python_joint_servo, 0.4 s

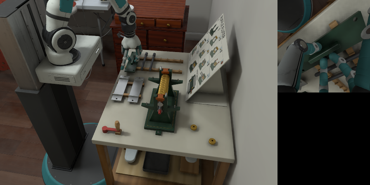R joints -49 19 135 -5 24 53, 313 276 37, 5 0 -100, 100 1 5, 25, tips 0 -21 146, 112 -36 130, 12 16 147, -12 16 147, -112 -36 130. Torso joints 668. Base. Camera 614 -864 835, -18 72 -67, 98 20 -5
arm.servo_j([-0.851, 0.330, 2.361, -0.092, 0.411, 0.930])
arm.gripper.move(0.025)
arm.move_thumb(0.000, -0.021, 0.146)
arm.move_index(0.112, -0.036, 0.130)
arm.move_middle(0.012, 0.016, 0.147)
arm.move_ring(-0.012, 0.016, 0.147)
arm.move_little(-0.112, -0.036, 0.130)
torso.move(0.668)
base.move(0.000, 0.000, 0.000)

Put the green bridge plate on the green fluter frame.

arm.gripper.move(0.010)
arm.move_thumb(0.000, -0.014, 0.146)
arm.move_index(0.113, -0.036, 0.129)
arm.move_middle(0.007, 0.010, 0.147)
arm.move_ring(-0.007, 0.009, 0.147)
arm.move_little(-0.113, -0.037, 0.129)
